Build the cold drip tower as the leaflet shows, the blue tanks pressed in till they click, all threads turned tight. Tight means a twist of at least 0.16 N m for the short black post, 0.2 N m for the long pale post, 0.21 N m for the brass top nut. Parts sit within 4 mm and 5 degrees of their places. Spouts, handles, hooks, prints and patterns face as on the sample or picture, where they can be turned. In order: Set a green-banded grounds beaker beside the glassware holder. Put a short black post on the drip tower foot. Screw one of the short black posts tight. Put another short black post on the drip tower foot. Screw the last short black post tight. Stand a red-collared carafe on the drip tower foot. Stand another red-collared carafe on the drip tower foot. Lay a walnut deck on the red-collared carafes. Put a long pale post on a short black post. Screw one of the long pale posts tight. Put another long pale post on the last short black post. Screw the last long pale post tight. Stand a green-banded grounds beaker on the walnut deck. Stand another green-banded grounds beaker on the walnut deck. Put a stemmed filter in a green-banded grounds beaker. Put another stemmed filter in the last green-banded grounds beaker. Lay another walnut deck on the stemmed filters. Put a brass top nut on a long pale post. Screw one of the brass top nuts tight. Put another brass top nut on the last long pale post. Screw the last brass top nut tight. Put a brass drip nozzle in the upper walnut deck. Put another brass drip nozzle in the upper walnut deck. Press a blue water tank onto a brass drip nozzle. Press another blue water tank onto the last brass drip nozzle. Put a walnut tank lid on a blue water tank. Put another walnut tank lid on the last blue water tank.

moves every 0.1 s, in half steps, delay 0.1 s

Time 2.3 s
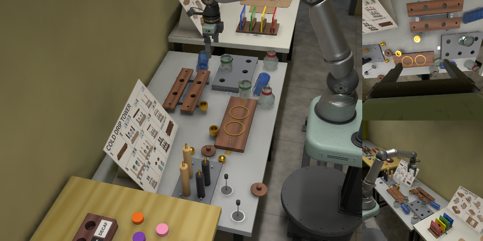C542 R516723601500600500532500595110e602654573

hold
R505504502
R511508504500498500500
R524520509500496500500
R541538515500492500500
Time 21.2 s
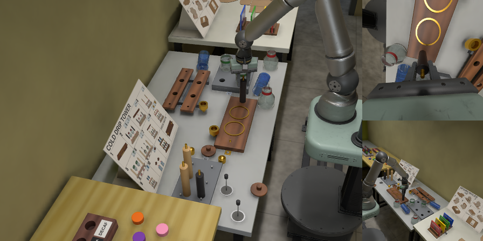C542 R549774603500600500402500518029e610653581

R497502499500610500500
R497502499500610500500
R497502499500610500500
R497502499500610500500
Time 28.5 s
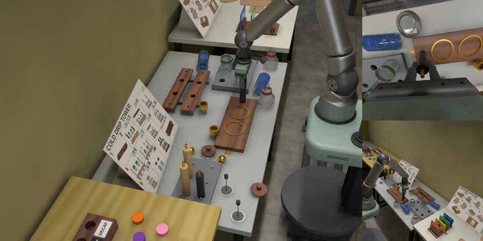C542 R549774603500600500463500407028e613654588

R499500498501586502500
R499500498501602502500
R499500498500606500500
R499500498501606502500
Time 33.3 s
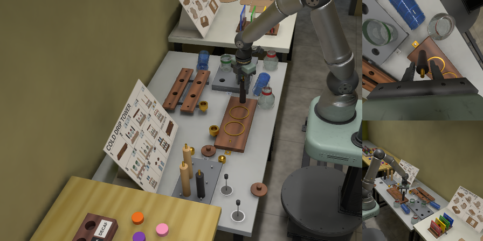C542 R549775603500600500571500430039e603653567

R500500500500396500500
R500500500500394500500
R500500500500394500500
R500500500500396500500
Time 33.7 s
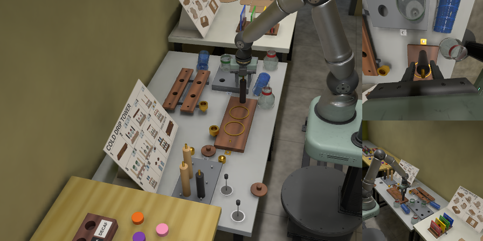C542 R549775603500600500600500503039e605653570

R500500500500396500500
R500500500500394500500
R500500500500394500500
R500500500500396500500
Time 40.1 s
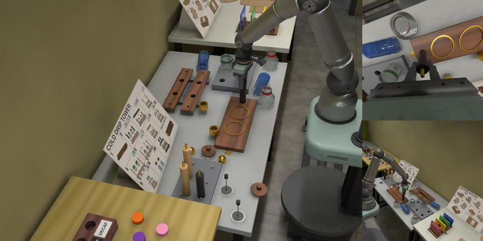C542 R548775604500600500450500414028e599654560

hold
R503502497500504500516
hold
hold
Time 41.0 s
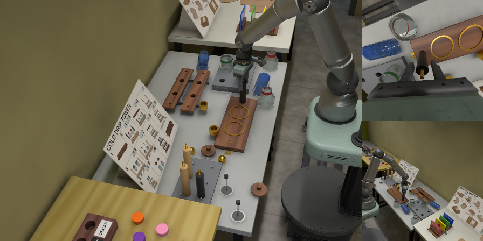C542 R549775603500600500452500412044e599654561

R500500500500392500500
R500500500500392500500
R500498500500392500500
R500498500500392500500
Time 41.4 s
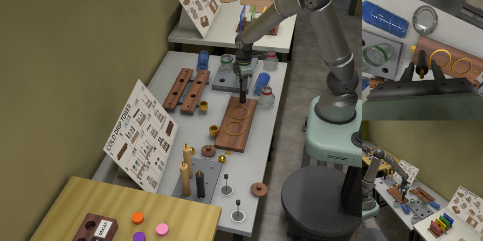C542 R549775603500600500531500405044e602653565

R500500500500392500500
R500502500500392500500
R500500500500390500500
R500500500500392500500
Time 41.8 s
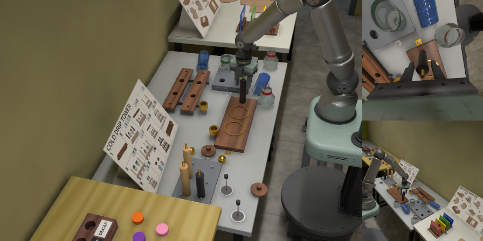C542 R549775603500600500591500459044e604653569

R500500500500392500500
R500500500502392499500
R500500500500392500500
R500500500500392500500
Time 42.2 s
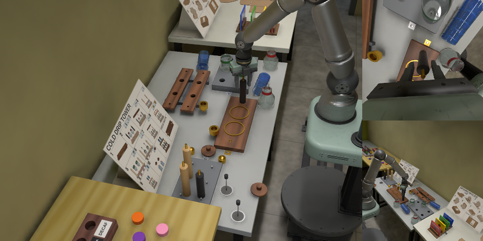C542 R549775603500600500592500540044e605653572

R501500502500390500500
R500500500500390500500
R500500500500392500500
R500498500502400499500
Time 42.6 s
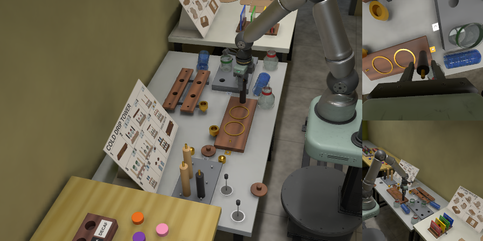C542 R549775603500600500532500595044e607653575

R500488500502436499500
R499472498500474500500
R499450498500484500500
R498434494500476500500
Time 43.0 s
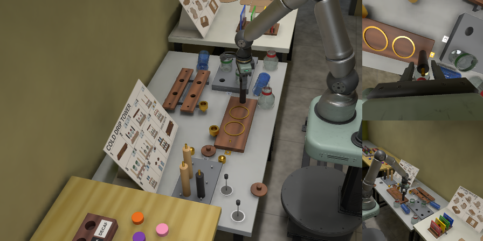C542 R549771603500600500491500600044e611651574

R494426485500470500500
R490424478499466498500
R487430469499464498500
R483440461500462500500
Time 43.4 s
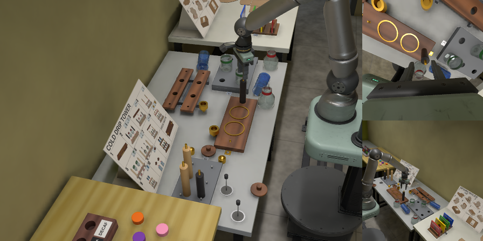C542 R547754599500600500467500594044e619648568

R479450452500462500500
R476458445500464500500
R474468439500464500500
R471474432500464500507
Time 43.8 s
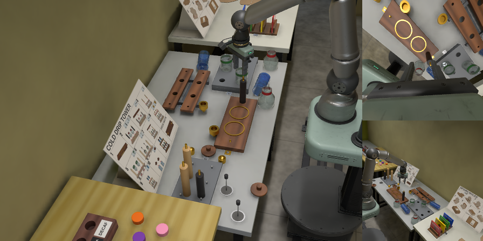C542 R542743588500600501441499581044e622647565

R468484425498464501500
R465490419498464501500
R462498412500464500500
R460504406500462500500
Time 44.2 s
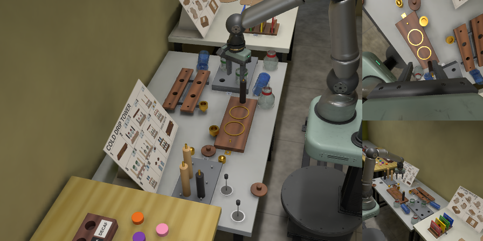C542 R535740571500600500421500562051e618648564

R459506404500462500500
R459506404500464500500
R458508403500464500500
R458508403498464501500
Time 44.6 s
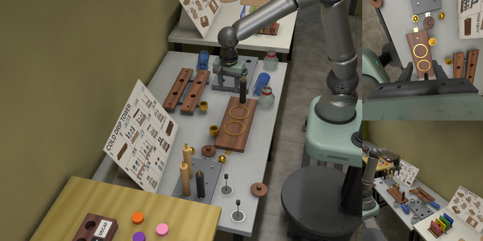C542 R526741550500600501407500537051e608651562

R458508403498464501500
R459508404500464500500
R459508404500462500500
R458508403498462501500
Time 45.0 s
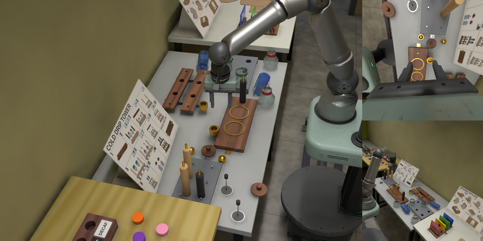C542 R517743528500600501400500509051e594657559

R459508404498464501500
R461508404500464500500
R461508406500464500500
R460512406499462503500
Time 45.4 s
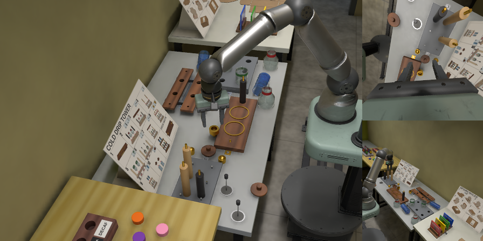C542 R508745507501600500402501480051e580666552

R461516410499462503500
R463518414500464500500
R466524421500464500500
R469532428500464500500
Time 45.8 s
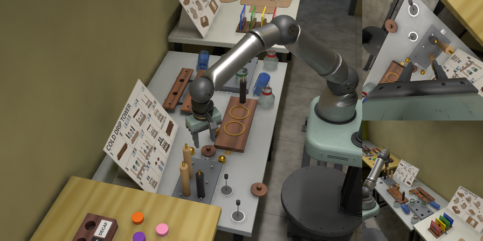C542 R499748487501600500412501453051e568679541

R477538447498468501500
R484544463499472503500
R493538483501484502500
R498530494
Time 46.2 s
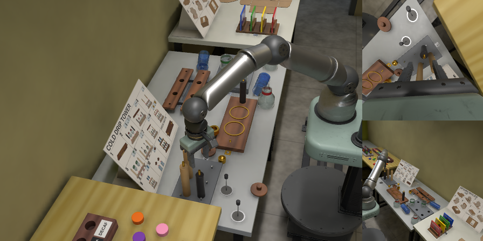C542 R495757476500600500425500434051e563688534

R498516501
hold
hold
hold
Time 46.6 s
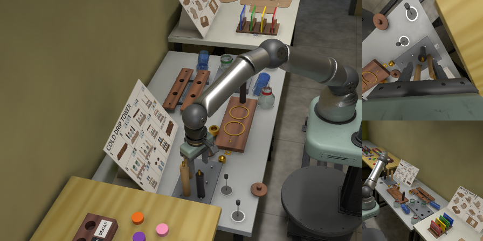C542 R494760476500600500425500434051e562689534

R500512500
R500526500
R500542500
R501552502
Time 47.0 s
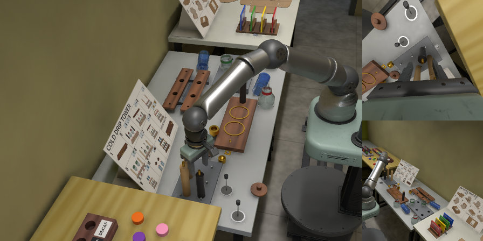C542 R494765476500600500425500434051e561690534

R500556500
R500550500
R502538499
R500524500
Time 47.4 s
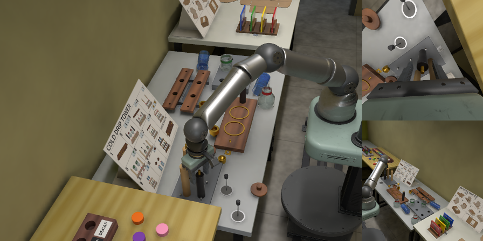C542 R494776476500600500425500434051e560693534

R500512500
hold
hold
R500500500500500500460
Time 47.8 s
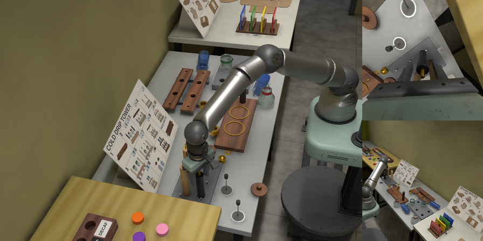C542 R494778476500600500425500434051e559693534

R500500500500500500460
R500500500500500500466
hold
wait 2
R500488500
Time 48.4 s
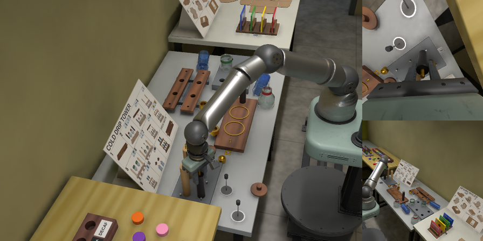C542 R494778476500600500425500434028e559694534

R500476500
R500460500
R500452500
R501448502500498500500
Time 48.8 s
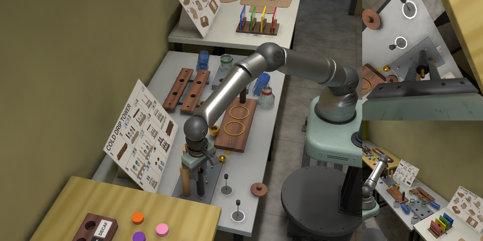C542 R494770476500600500425500434028e561691534

R505452507500496500500
R515462530500486500500
R529468557500478500500
R540476578499472498500
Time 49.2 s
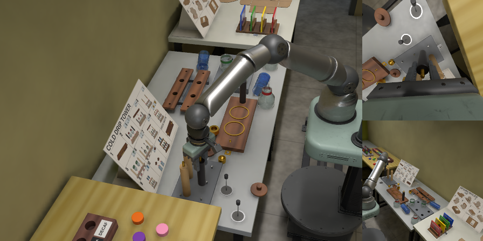C542 R498761483499600500432500427028e565683541

R546480587499470498500
R547484593500470500500
R547484593500470500500
R549486592500470500500
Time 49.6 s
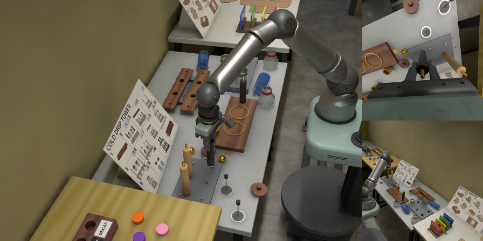C542 R508757503499600500451500413028e575669557

R549488592502470499500
R549490592501470497500
R546490591499472498500
R546492591500470500500
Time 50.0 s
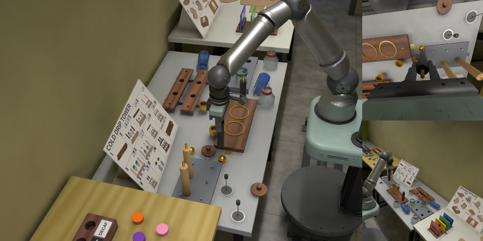C542 R519755523500600500472499404028e589660568

R546496587502470499500
R537506571502474499500
R527514554500478500500
R515520529499486498500
